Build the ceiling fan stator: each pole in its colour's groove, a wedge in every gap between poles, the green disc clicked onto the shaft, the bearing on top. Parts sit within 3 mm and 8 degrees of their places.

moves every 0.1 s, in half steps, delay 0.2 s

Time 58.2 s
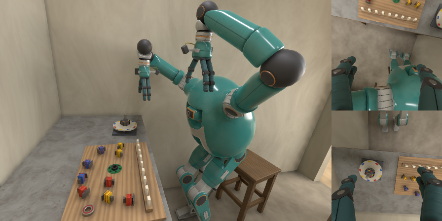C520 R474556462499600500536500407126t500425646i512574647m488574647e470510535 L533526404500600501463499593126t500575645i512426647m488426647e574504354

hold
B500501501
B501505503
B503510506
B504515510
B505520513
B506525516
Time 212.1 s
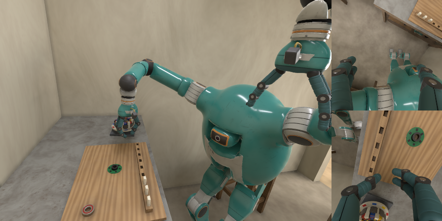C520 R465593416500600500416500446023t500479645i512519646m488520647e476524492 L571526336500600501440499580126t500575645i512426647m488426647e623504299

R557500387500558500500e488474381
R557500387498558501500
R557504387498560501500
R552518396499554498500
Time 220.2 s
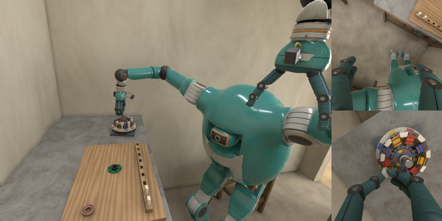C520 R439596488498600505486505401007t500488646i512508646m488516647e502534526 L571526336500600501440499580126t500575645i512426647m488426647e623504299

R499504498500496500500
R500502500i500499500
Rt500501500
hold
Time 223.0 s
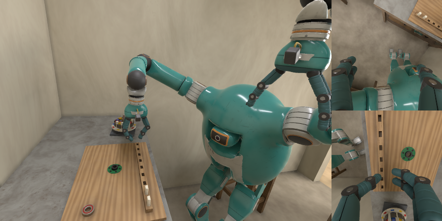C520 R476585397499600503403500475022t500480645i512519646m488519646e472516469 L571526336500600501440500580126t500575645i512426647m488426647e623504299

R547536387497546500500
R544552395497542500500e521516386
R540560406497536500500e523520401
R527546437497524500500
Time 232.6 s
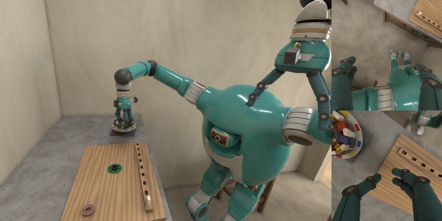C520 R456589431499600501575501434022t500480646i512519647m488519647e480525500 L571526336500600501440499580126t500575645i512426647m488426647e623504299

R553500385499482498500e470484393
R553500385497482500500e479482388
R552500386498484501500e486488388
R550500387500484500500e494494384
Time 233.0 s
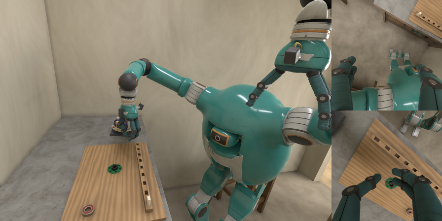C520 R467589406500600501583501444022t500480646i512519647m488519647e471522478 L571526336500600501440500580126t500575645i512426647m488426647e623504299

R551500384499484498500e503498379
R552500383497484500500e512498382
R552502386498484501500e519506384
R552512386498484501500e528512385
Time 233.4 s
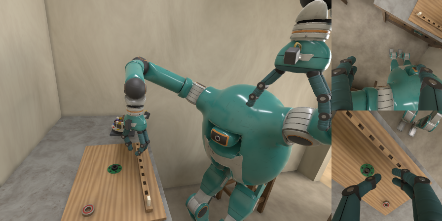C520 R479589380500600501589500455022t500480646i512519647m488519647e470520452 L571526336500600501440500580126t500575645i512426647m488426647e623504299

R550528390499484498500e533522391
R544540405499486498500e533532404
R535546423498488501500e531534421
R522536454e520522455
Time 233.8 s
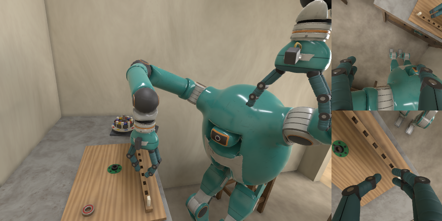C520 R490592355500600501594500466022t500480646i512519647m488519647e476523427 L571526336500600501440500580126t500575645i512426647m488426647e623504299

R509518480497496500500
hold
hold
R500500500
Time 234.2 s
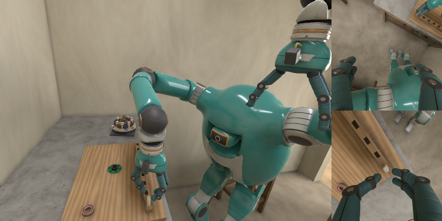C520 R495599344500600501596500472022t500480646i512519647m488519647e480528415 L571526336500600501440499580126t500575645i512426647m488426647e623505299

hold
R500502500t500503500i500497500m500497500
R498506501500502500500t500505498i500497499m500497499
R498514501t500503500i500498500m500497500
R496526501500504500500t500504499i500497499m500497499
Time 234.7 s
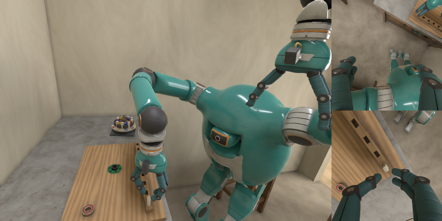C520 R495600344500600500596500472020t500481646i512518647m488518647e480528416 L571526336500600501440499580126t500575645i512426647m488426647e623505299

R496536501500504500500t500499500i500501500m500501500
R498530501t500499500i500500501m500500501
R500518500i500500501m500500501
R502508499
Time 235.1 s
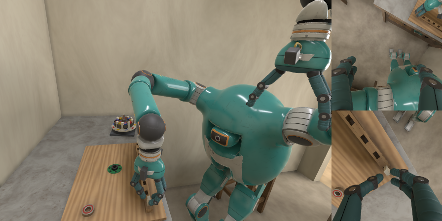C520 R494606344500600500595500469015t500484645i512516646m488516646e480531415 L571526336500600501440499580126t500575645i512426647m488426647e623505299

hold
hold
Rt500505501i500495500
hold
Rt500505500i500495499
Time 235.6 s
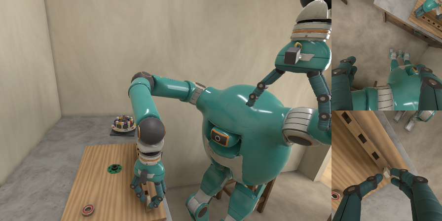C520 R494607344500600500595500469016t500483645i512516647m488516647e479533415 L571526336500600501440499580126t500575645i512426647m488426647e623505299

Rt500503500i500494499
Ri500494499
hold
Rt500502499i500494498
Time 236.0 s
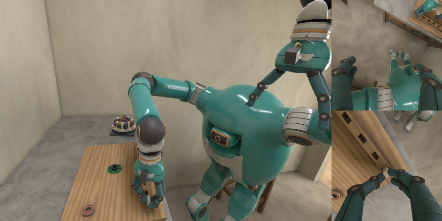C520 R494607344500600500595500469008t500488646i512510647m488516647e479533415 L571526336500600501440499580126t500575645i512426647m488426647e623505299

Rt500504499i500492497
Rt500505498
Rt500506497i500493497
Rt500507496
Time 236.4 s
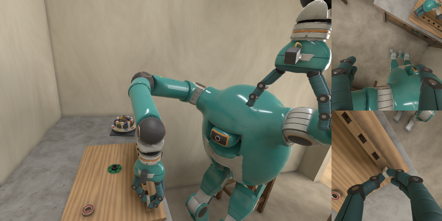C520 R494607344500600500595500469006t500488646i512507646m488516647e479533415 L571526336500600501440499580126t500575645i512426647m488426647e623505299

Rt500507496
R500498500t500501500i500499499
R500490500t500500501
R498476501501502502500
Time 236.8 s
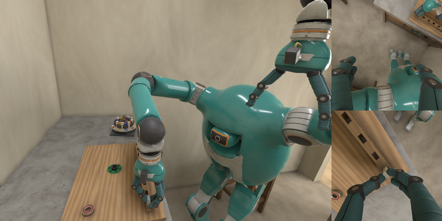C520 R494607344500600500595500469005t500489645i512508646m488516647e479533415 L571526336500600501440499580126t500575645i512426647m488426647e623505299

R498450504501504502500t500501500
R494424512500508500500e502454519
R483416537500524500500e494442541
R470426565500544500500
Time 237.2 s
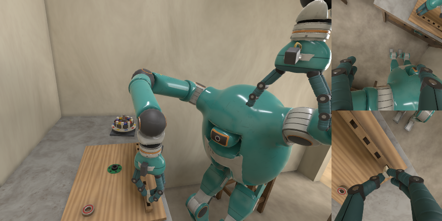C520 R494599345500600500594501467007t500488646i512509646m488516647e480530416 L571526336500600501440499580126t500575645i512426647m488426647e623505299

R458454591500562500500
R450478607502572499500
R447492615502578499500e473478617
R447498615500580500500e482482618
